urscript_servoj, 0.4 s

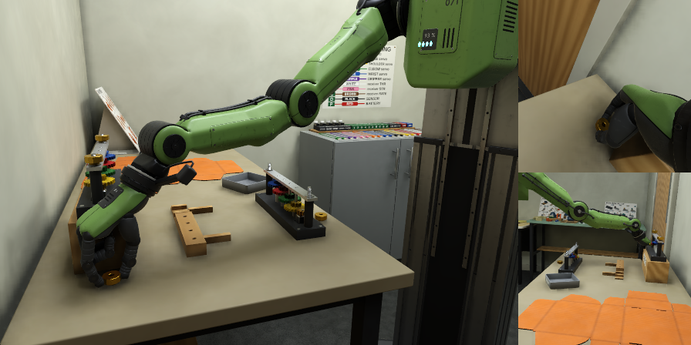R joints 50 1 35 -48 1, 735 -167 15, 0 0 -100, 100 -2 0, 10, tips 15 29 124, 16 66 125, 7 43 67, -10 41 59. Torso joints 715. Base. Camera 889 388 312, -61 -75 -24, -78 63 0
servoj([0.8750, 0.0158, 0.6105, -0.8383, 0.0145])
rq_move(227)
set_thumb([0.015, 0.029, 0.124])
set_index([0.016, 0.066, 0.125])
set_middle([0.007, 0.043, 0.067])
set_ring([-0.010, 0.041, 0.059])
set_torso([0.715])
set_base([0.000, 0.000, 0.0000])

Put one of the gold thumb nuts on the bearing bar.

servoj([0.7601, -0.0134, 0.9285, -1.0431, -0.0154])
rq_move(255)
set_thumb([0.016, 0.041, 0.120])
set_index([0.017, 0.053, 0.122])
set_middle([0.007, 0.043, 0.065])
set_ring([-0.010, 0.042, 0.057])
set_base([0.000, 0.000, -0.0002])
